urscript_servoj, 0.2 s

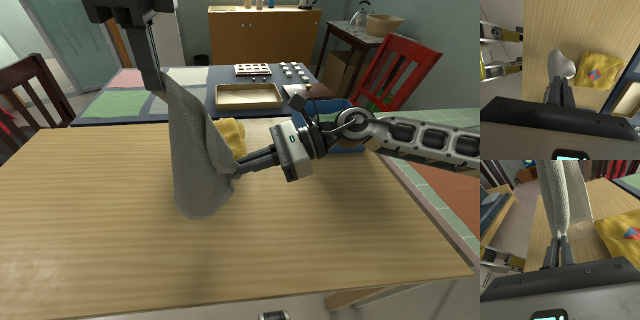R joints 66 59 -78 118 -53 36 -59, 380 -40 949, 2 92 -39, 100 -2 0, 7. L joints 119 25 -86 92 116 -107 -20, 396 84 1122, 1 6 -100, 100 -2 0, 3. Torso joints 359. Base. Head -6 46. Camera 120 -8 1233, 69 -7 -72, -10 -99 0
servoj([1.1464, 1.0229, -1.3605, 2.0579, -0.9210, 0.6337, -1.0355]) # right
rq_move(240) # right
servoj([2.0794, 0.4362, -1.4998, 1.6128, 2.0318, -1.8741, -0.3440]) # left
rq_move(249) # left
set_torso([0.359])
set_base([0.000, 0.000, 0.0000])
set_head([-0.1013, 0.7983])

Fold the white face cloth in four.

servoj([1.0952, 0.9986, -1.3514, 2.0433, -0.9040, 0.6014, -1.0919]) # right
rq_move(242) # right
servoj([2.1181, 0.3968, -1.5487, 1.5936, 2.0550, -1.8768, -0.3436]) # left
rq_move(255) # left
set_base([0.000, 0.000, -0.0002])
